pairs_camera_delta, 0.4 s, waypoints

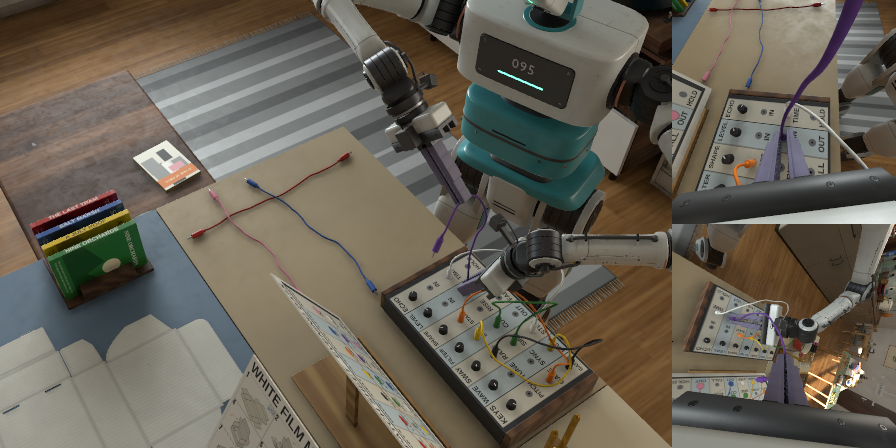R 221 -51 1328, 53 82 22, 53 -12 -84, 2. L 272 130 1555, -38 33 86, 66 -56 50, 11. Base. Camera 1325, 0 -67 -75

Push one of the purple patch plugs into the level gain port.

R: position x=+0 y=+0 z=+0 grip=-2 | L: position x=+1 y=+1 z=+0 rotation rx=-0.1 ry=+0.2 rz=-0.2 grip=+15 | base forward=+0 left=+0 turn_left=+0.0
